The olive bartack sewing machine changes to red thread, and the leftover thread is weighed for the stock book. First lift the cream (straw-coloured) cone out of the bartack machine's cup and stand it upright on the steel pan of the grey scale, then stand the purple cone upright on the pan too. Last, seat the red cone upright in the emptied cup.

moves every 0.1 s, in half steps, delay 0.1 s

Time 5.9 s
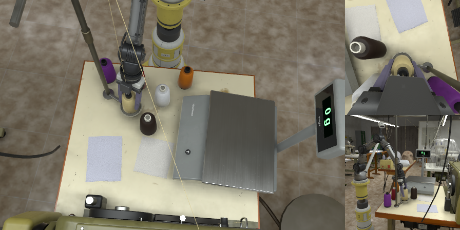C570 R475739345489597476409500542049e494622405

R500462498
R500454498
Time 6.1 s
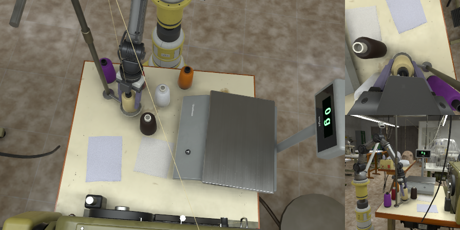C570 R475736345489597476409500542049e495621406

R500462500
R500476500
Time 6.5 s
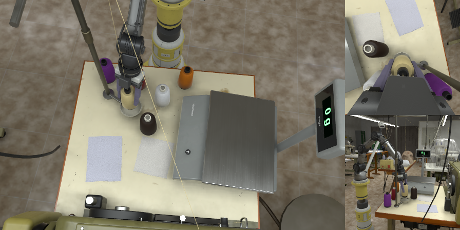C570 R475729344489597476409500542049e496617410

hold
R500498500
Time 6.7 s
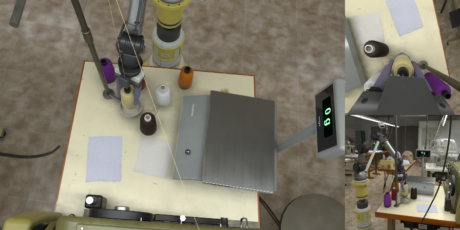C570 R475728344489597476409500542049e496617410

R500488500
R504476499
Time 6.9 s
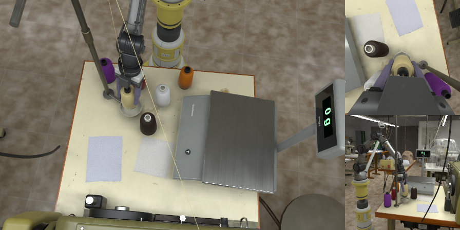C570 R475728344489597477409500542049e496617410

R519456495
R536440489500502500500
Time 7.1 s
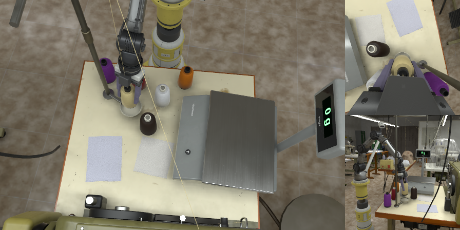C570 R476725344489597477409500542049e496616411

R559440482
R578448474500502500500
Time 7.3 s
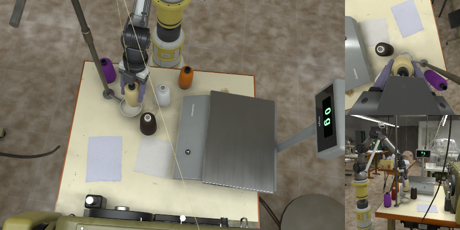C570 R480717343489597476410500543049e499613414

R587456466500502500500
R588464460500502498500
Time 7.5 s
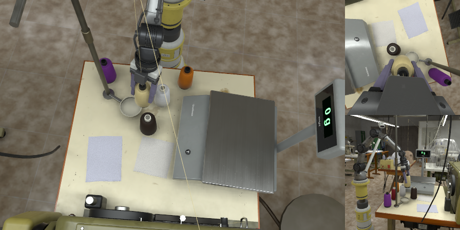C570 R490712340488596476410500544049e503611415

R589474456500502498500
R589480452500502500500
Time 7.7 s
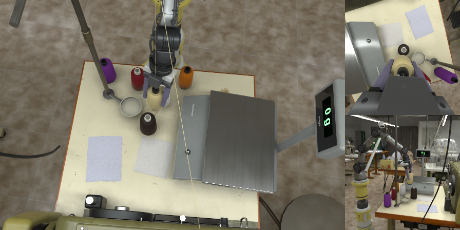C570 R499708335488597477411500545049e508612414

R590482450500504500500
R590484450
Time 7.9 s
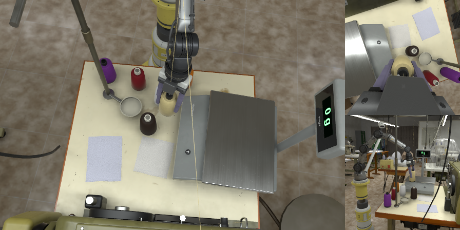C570 R509706330488597477411499546049e512613410

R590486448
R590488448500502500500
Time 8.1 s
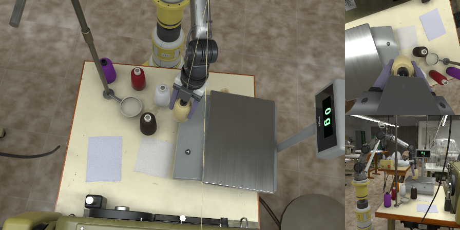C570 R519705324488597478412499547049e517616406

R590490448500504500500
R588494447
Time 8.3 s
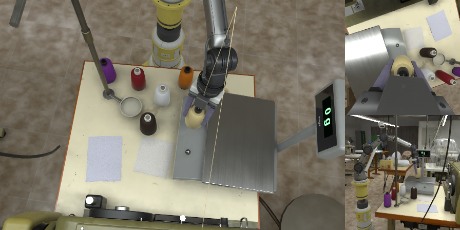C570 R529703318487597478412499548049e522620402

R586498449498502498500
R581504451498502498500
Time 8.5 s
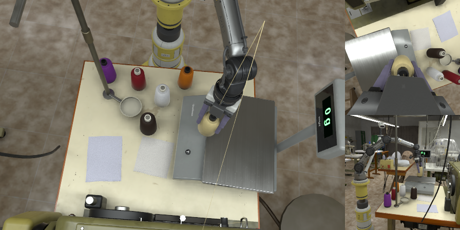C570 R539703313487597478413499548049e527625396

R572514457498502500500
R559526466500502500500
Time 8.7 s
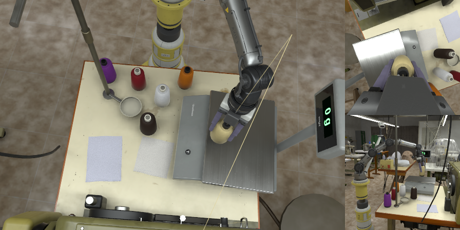C570 R548704308487597478413500549049e532631391

R537540477
R518548488
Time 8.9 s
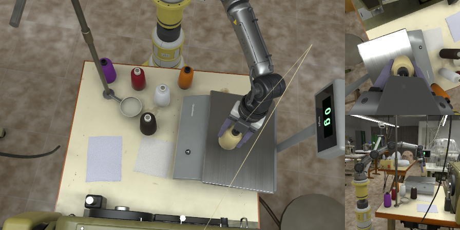C570 R554707304487597478413500550049e536638387

R505544495
R500536498
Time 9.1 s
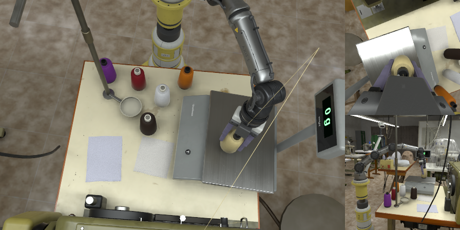C570 R555713304487597478413500550049e538642385

R500526500
R500516500
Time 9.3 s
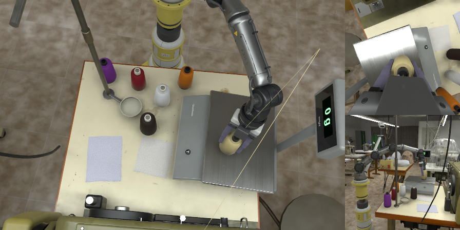C570 R555716303487597478413500550049e538643385

hold
hold
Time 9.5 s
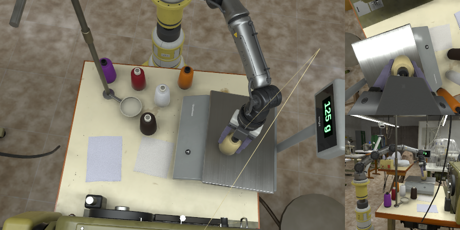C570 R555717303487597478413500550049e538644385

R500504500498500500528
hold
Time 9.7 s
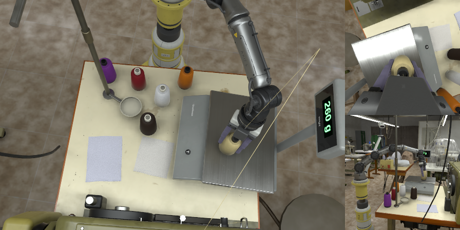C570 R555717303487597478413500550049e538644385

hold
hold
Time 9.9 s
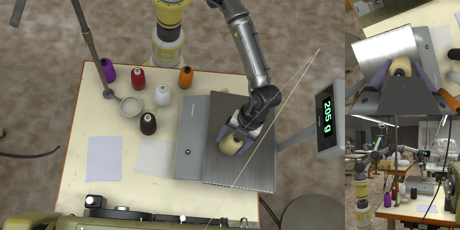C570 R555718303487597477413500550070e538644385

hold
hold
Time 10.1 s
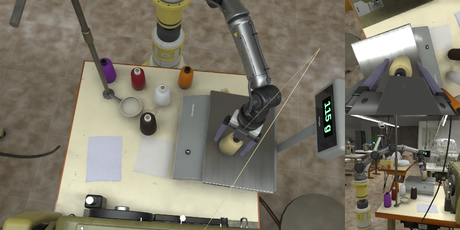C570 R555718303487597477413500550077e538644385

R500492502
R501482504
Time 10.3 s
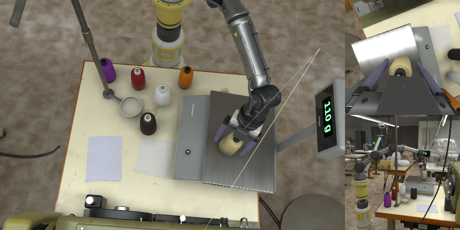C570 R555718303487597477413500550077e538644385

R505464509
R508440515
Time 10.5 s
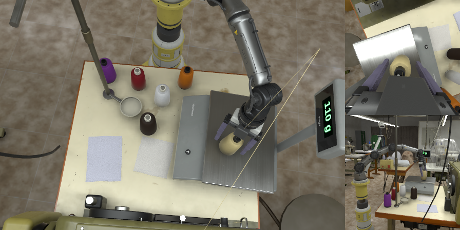C570 R555715304487597477413500550077e538643385

R509426523500502500500
R503426535500504502500
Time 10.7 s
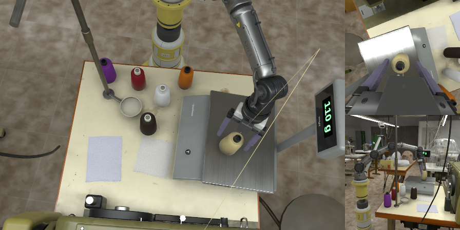C570 R556708306487596477414500550077e538639387

R488438547498506502500
R464458558498508502500
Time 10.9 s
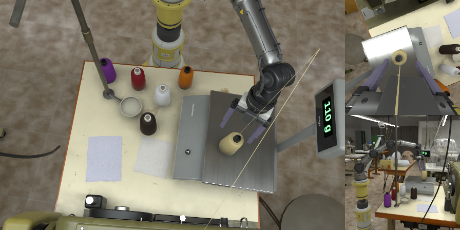C570 R556700310486596477414500552077e538634391

R441480565498510502500
R426496567497512504500
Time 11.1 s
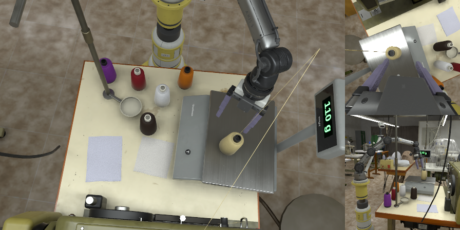C570 R551696317485596476416500555077e535626397

R418504566497512504500
R416508565498510502500
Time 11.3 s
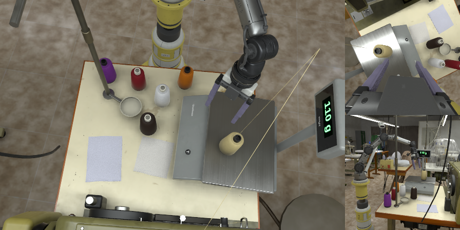C570 R543696324482595476419500558077e531619404

R416510565498510502500
R416512565497510504500
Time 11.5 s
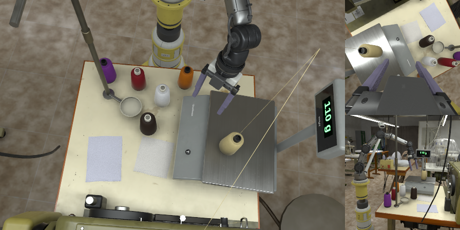C570 R533697331481595475421500561077e526614411

R417514563497510504500
R417514563497510504500
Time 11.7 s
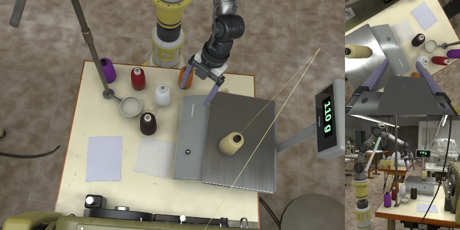C570 R524698338479594475423500564077e522610417

R417514563497512504500
R417514563497512504500
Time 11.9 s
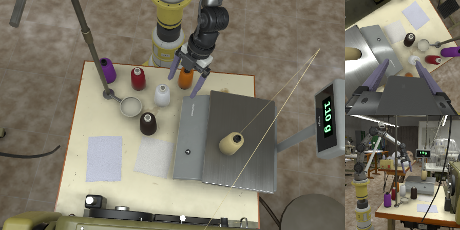C570 R515700345477594474426500567077e518607423

R415514563497510504500
R415516563497510504500
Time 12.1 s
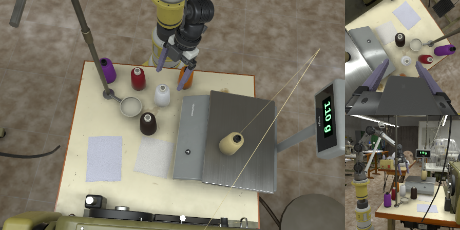C570 R505702352475593474429501570077e514605429

R417518561499510504500
R417518561499510504500e480488532
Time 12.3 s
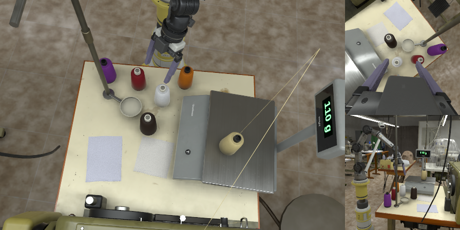C570 R496704359473593474432501573077e512604434

R415520561497510504500
R415522559497510504500
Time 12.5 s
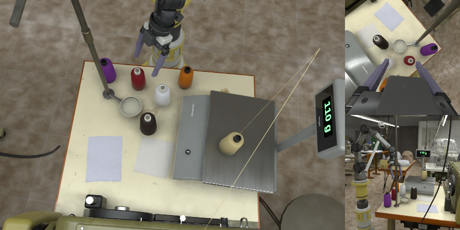C570 R487706366471592475434500575077e509603438

R417524557497510504500
R420526554499510504500
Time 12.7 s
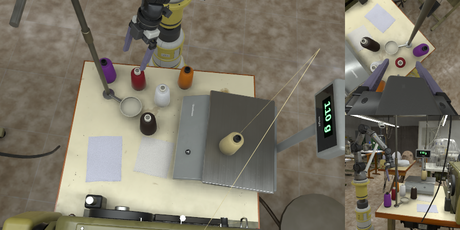C570 R477708372469592475437501578077e507602441

R427528547499510504500
R437530536
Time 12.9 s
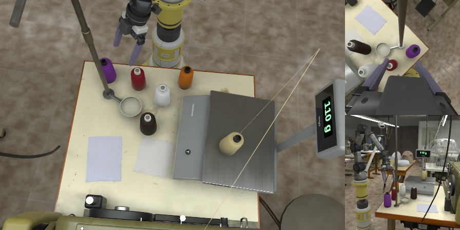C570 R469711378468591475440500580077e505603443

R450532523500504502500
R464532511500504502500
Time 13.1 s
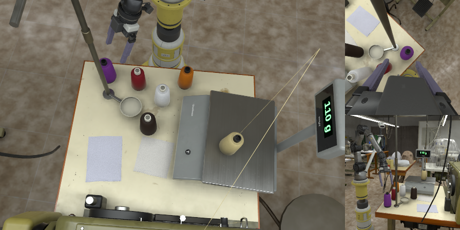C570 R462715381467591476441500581077e503603442

R478526501
R488518498
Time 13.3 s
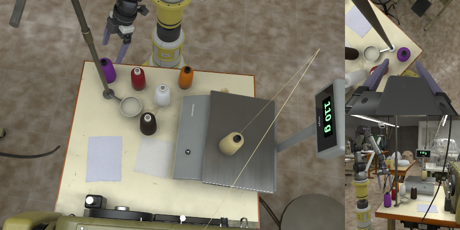C570 R459718382466591476442500582077e501605440

R494510497
hold
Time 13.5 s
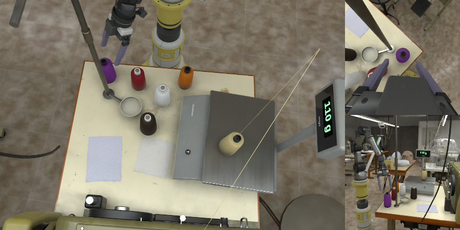C570 R458720382466591476443500582077e500606439

hold
hold
R496510497
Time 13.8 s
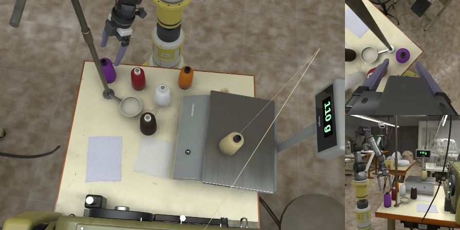C570 R458720382466591476443500582077e500607438

R491524495
R483542490
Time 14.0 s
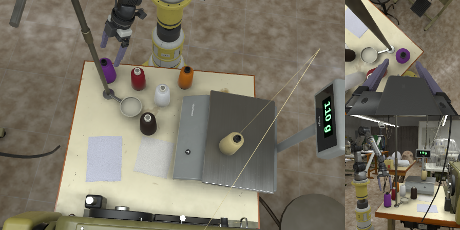C570 R457722381466591476443500582077e499607438

R478556487
R476560485
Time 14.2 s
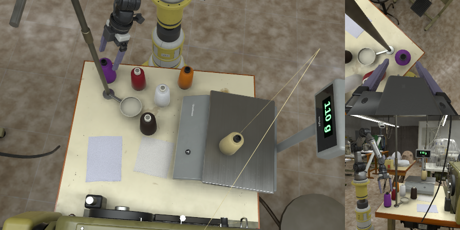C570 R455727380466591476443500582077e497610435

R478558485
R482548487
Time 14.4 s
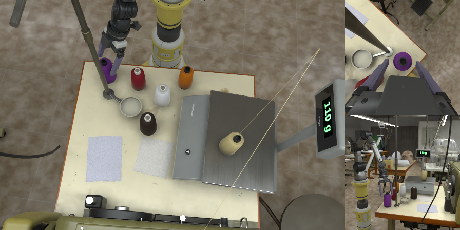C570 R452734378466591476443500582077e494616431

R485538490
R491524493
